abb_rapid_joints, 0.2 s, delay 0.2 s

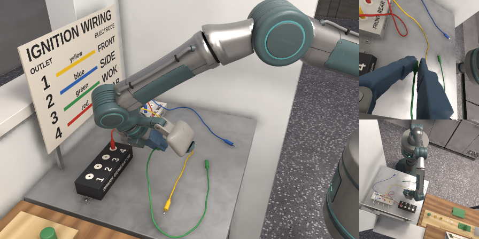R joints -31 65 57 -27 86 -58, 620 227 949, -12 -61 -78, -98 -7 21, 10. Torso joints 253. Camera 221 803 1499, 42 -72 -55, -86 -52 1
MoveAbsJ [-31.4,65.2,57.2,-27.2,86.2,-57.6], vmax, fine, tool0;
g_MoveTo 9.7;
Set_torso [253.0];

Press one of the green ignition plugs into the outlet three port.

MoveAbsJ [-25.7,68.0,42.4,-9.7,92.4,-49.3], vmax, fine, tool0;
g_MoveTo 0.0;
